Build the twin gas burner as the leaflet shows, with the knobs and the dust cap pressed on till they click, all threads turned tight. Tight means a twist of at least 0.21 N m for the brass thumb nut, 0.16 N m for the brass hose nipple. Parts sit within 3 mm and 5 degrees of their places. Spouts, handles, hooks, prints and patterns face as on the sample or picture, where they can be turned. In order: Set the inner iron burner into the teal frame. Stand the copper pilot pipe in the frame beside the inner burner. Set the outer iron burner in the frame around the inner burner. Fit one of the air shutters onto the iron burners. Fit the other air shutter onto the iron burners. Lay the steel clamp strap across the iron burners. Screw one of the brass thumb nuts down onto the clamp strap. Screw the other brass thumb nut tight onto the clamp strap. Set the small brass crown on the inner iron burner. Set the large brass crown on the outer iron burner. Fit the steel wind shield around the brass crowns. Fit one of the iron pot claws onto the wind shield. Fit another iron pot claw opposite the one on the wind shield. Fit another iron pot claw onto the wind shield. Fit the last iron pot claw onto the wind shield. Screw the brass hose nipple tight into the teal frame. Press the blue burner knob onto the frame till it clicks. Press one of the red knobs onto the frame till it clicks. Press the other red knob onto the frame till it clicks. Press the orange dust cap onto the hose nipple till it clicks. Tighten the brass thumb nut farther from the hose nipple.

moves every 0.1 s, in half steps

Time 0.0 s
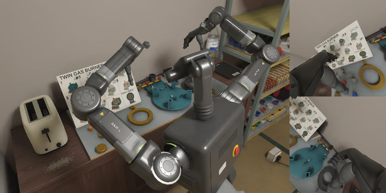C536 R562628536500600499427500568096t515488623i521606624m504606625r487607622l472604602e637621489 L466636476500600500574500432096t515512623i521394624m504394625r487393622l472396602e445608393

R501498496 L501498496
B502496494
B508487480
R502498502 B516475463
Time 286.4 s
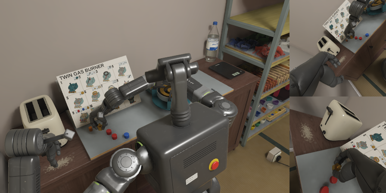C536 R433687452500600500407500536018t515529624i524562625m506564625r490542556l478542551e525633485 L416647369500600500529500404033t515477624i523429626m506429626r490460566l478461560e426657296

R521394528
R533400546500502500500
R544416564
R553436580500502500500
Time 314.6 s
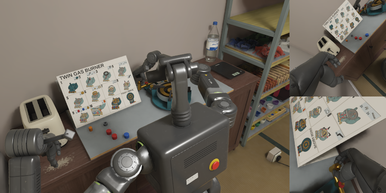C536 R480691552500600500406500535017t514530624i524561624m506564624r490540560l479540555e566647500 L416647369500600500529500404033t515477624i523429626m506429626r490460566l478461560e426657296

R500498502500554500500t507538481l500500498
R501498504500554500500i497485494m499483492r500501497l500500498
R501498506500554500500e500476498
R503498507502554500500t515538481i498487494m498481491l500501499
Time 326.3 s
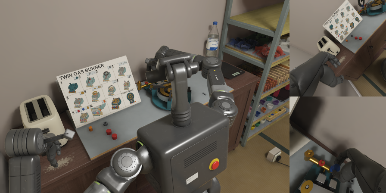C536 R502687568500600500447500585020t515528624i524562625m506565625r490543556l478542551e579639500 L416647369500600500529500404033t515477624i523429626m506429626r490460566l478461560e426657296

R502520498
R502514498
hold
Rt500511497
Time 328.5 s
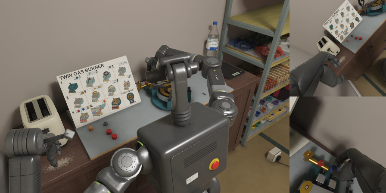C536 R502685568500600500448500586010t515532624i524556626m506558625r490540566l479539560e579639500 L416647369500600500529500404033t515477624i523429626m506429626r490460566l478461560e426657296

Rt500504501
Rt500504501
Rt500505500
Rt500505498i499498499m500498499l500500499
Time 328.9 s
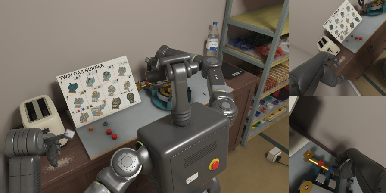C536 R502685568500600500448500586004t515537625i524556626m506556625r490540566l479539560e579639500 L416647369500600500529500404033t515477624i523429626m506429626r490460566l478461560e426657296

Rt500502500i500500499m500499500l500501500
R502500500i500501500l500501500
R502504498500498500500m500501501l500500501
R502510498m500501500
R502514498
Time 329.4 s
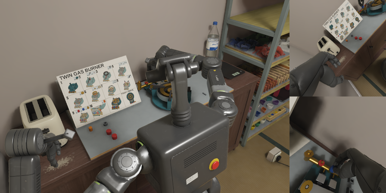C536 R502686568500600500447500585003t515538625i524556625m506556625r490540566l479539560e579639500 L416647369500600500529500404033t515477624i523429626m506429626r490460566l478461560e426657296

R502518500
R502524500t500500499
R502530500
R502536500
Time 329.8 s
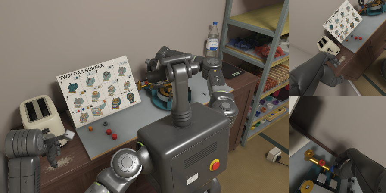C536 R502686567499600501447499585003t515537624i524556625m506555624r490540566l479539560e579640500 L416647369500600500529500404033t515477624i523429626m506429626r490460566l478461560e426657296

R504542503t500501500
R504542503t501502500i500498500l500500499
Rt501506499i499496499m500498500r500500498l500500498
Rt502510497i499494498m500496499r500500497l501500497
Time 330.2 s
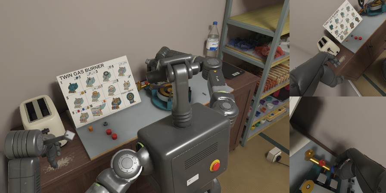C536 R502686567498600501447498585002t514538624i524556626m506555624r490540565l479539559e579640500 L416647368500600500529500404033t515477624i523429626m506429626r490460566l478461560e426657296

Rr500500497
Rr500500497l501501497
R505544507r500500497
R505548507t503508498i499496498m500501500r500500497l500500498e504506501
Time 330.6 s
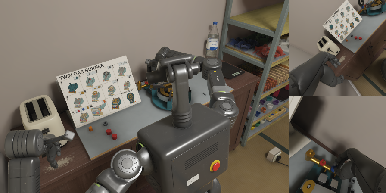C536 R502687567499600501447499585000t513539623i524555625m506552623r490540561l479540555e578641500 L416647368500600500529500404033t515477624i523429626m506429626r490460566l478461560e425657296

R505550507t503507498r500500497l500500498
Rl500500498
Rt503508498r500501497l500501498
Ri498495498m500499500l500501498
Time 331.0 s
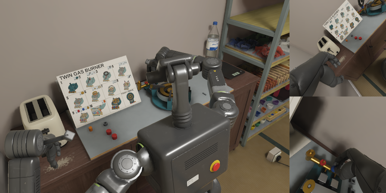C536 R502687567498600501447499585000t513540623i524556625m506553623r490540558l479540553e578640500 L416647368500600500529500404033t515477624i523429626m506429626r490460566l478461560e425657296

hold
Rr499501499l500501499
R507536505t504508498
R507522505
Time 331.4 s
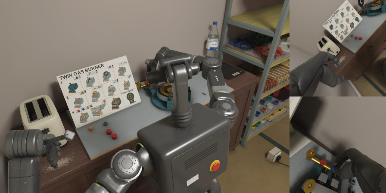C536 R502687567499600500447499585000t512540623i523557625m506552623r490542556l478542551e578640500 L416647369500600500529500404033t515477624i523429626m506429626r490460566l478461560e425657296

R507506505t504502500i500498499m500504501r500500501l500500501
R507494505t503492501i500507500m500512502r500500502l500500503
R506490503t503484502i501513500m500517502r500499505l500499505
Rt501483501i501513500m500515501
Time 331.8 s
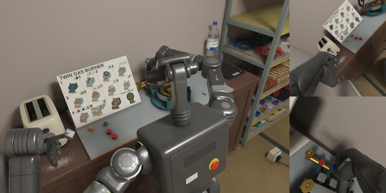C536 R502686568500600500447500585021t515530624i524566625m506566625r490541560l478541555e579639500 L416647369500600500529500404033t515477624i523429626m506429626r490460566l478461560e425657296

Ri500508500
Rt500496500m500503500r500500502l500500502
Rr500500502
Rr500500502
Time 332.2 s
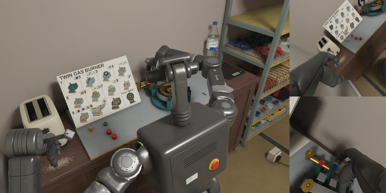C536 R502685568500600500447500585033t515523624i524571625m506571625r490541563l478541558e579639500 L416647369500600500529500404033t515477624i523429626m506429626r490460566l478461560e426657296

R502508500r500500502
R502516500r500500502l501499501
R502522500r500500502
R502522500
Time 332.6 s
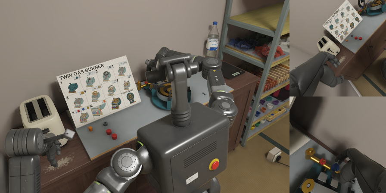C536 R502689568500600500447500585033t515523624i524571625m506571625r490541566l478540559e579640500 L416647369500600500529500404033t515477624i523429626m506429626r490460566l478461560e426657296

R502514498l501499501
hold
hold
hold
Rt500505500i500496500m500495500
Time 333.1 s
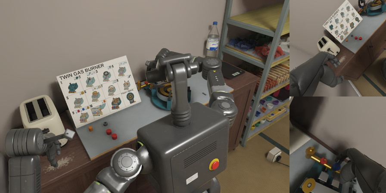C536 R503690568500600500447500585033t515523624i524571625m506571625r490541566l479539560e579641500 L416647369500600500529500404033t515477624i523429626m506429626r490460566l478461560e426657296

R500500500500502500500
Rt500505500i500495500m500498500
Rt500504500i500495500m500501500
Rt500502499i500499500m500498499
Rt500503499i499499499m500496499r500500497l500500498
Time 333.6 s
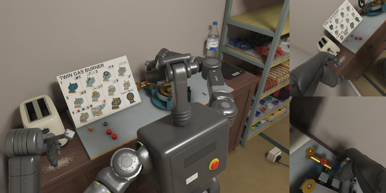C536 R502690568500600500448500586023t515529624i524566626m506569625r490541566l479539560e579641500 L416647369500600500529500404033t515477624i523429626m506429626r490460566l478461560e426657296

R502498498t500501499i499500499m500497499
R502494498t500502500i500498500m500496500r500500497l500500497
R502492498500498500500i500498500m500496499r500500497
R502490500r500501498l500501498
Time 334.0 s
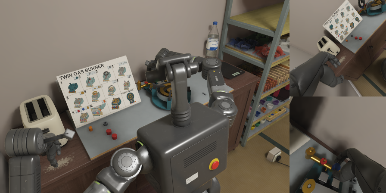C536 R502690568500600500448500585022t515530624i524566625m506569626r490540562l479539556e579640500 L416647369500600500529500404033t515477624i523429626m506429626r490460566l478461560e426657296

R502490500t500503499r500501498
R502488498t500504499i500497499m500495499l500501499
Rt500503499m500496499l500500499
Ri500498500
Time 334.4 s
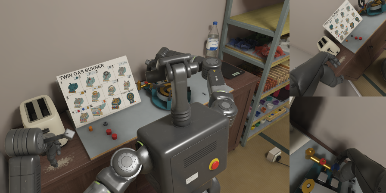C536 R502688568500600500447500585021t515531624i524565625m506567626r490541561l478540555e579640500 L416647369500600500529500404033t515477624i523429626m506429626r490460566l478461560e426657296

hold
Rr500500499
Rt500504499
Rt500502500i500499500m500498500
Rt500499500i500500499m500499500r500500501
R502496498500502500500i500501500m500501500
Rt500498500i500502500m500502500
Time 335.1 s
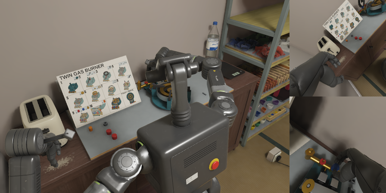C536 R503688568500600500448500586023t515530624i524566625m506569626r490541561l478540554e579640500 L416647369500600500529500404033t515477624i523429626m506429626r490460566l478461560e426657296

R502490498t500497500i500503500m500502499
R502480498t500497500i500503500m500503499
R502468500500498500500t500496500i500503500m500502500r500500501l500500502
R502464500t500496500m500501500r500500502l501499502
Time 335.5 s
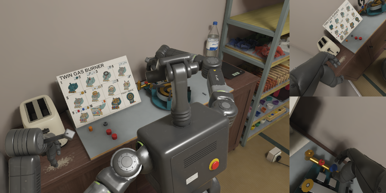C536 R503684568500600500448500585030t515526624i524570625m506572626r490541561l478540556e579639500 L416647369500600500529500404033t515477624i523429626m506429626r490460566l478461560e426657296

R500472500l501499503
R502486498m500499500r500500502
Ri499500500r500500502l500500502
R502498500r500500502
Rr500500502l500500502
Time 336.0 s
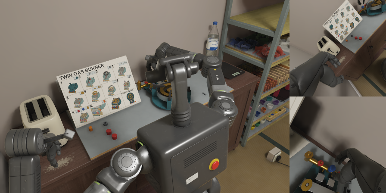C536 R503681568500600500448500585032t515524624i523571625m506571626r490541565l479539559e578637500 L416647369500600500529500404033t515477624i523429626m506429626r490460566l478461560e426657296

R500496498t500497501i500503500m500503500
R501480496r500499501
R499460492e501476496
R494444464500502500500t500499500
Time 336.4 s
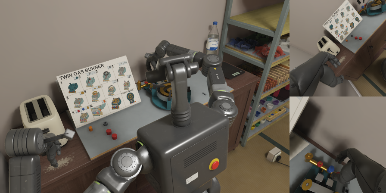C536 R502676566500600500448500585038t515521625i524573625m506574626r490540566l479539560e578635499 L416647369500600500529500404033t515477624i523429626m506429626r490460566l478461560e426657296

R485444432500504500500
R479462409500506500500
R476484396500506500500
R470496393500508500500
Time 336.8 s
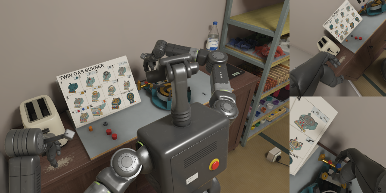C536 R498670547500600501451499587038t515520625i524574625m506574626r490540566l479539560e583630498 L416647369500600500529500404033t515477624i523429626m506429626r490460566l478461560e426657296

R465500396500508500500e497478495
R455500397498508500500
R449498398498508500500
R442500403498508500500
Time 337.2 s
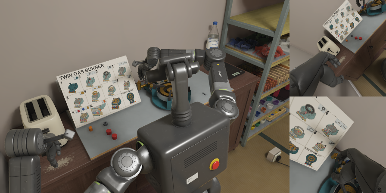C536 R488670526500600500457500590038t515520625i524574625m506574626r490540566l479539560e580626497 L416647369500600500529500404033t515477624i523429626m506429626r490460566l478461560e426657296

R437498406500510500500e435476499
R437500410500510500500e428474493
R437500410498510500500e422476490
R439498408498508500500e419478486
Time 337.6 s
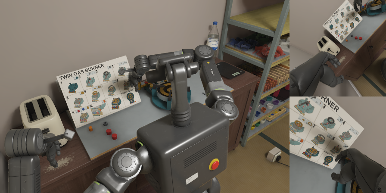C536 R475670507500600500463500593038t515520625i524574625m506574626r490540566l479539560e565621496 L416647369500600500529500404033t515477624i523429626m506429626r490460566l478461560e426657296

R439498408500508500500
R439498408500510500500
R437498408498510502500
R437500408498510500500e407488463
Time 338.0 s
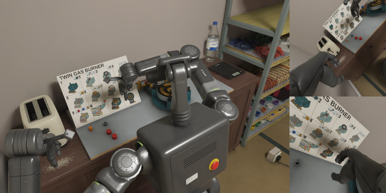C536 R462670488500600500470500595038t515520625i524574625m506574626r490540566l479539560e547618491 L416647369500600500529500404033t515477624i523429626m506429626r490460566l478461560e426657296

R439500410500508500500e406486455
R441500410500508500500e411488450
R441506410500510502500
R442528415500510500500
